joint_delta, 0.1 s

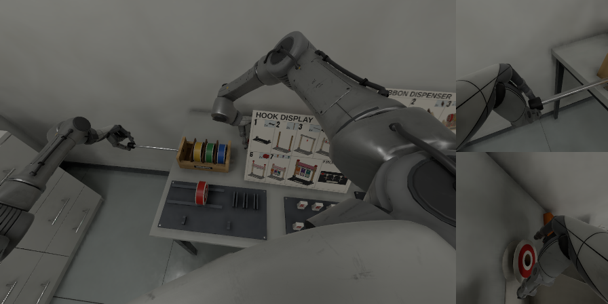R joints 80 34 -124 59 -93 81 -77, 589 -354 37, -49 -18 -85, 36 -93 0, 72, tips 9 -9 133, 16 111 135, 7 47 80, -11 44 72. L joints 48 32 -43 58 85 -50 -9, 762 180 55, -20 -37 -91, -87 49 0, 10, tips 16 -32 134, 17 -69 135, 7 -49 67, -11 -47 60. Torso joints 883. Base. Head -23 54. Camera 126 -29 713, 53 -22 -82, -39 -92 0

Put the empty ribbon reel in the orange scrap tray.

R487498501500491492510492t501507501i500495501r500500500 L500499500498501499497490t500467486i505534484m500500500r500500500 B500500500
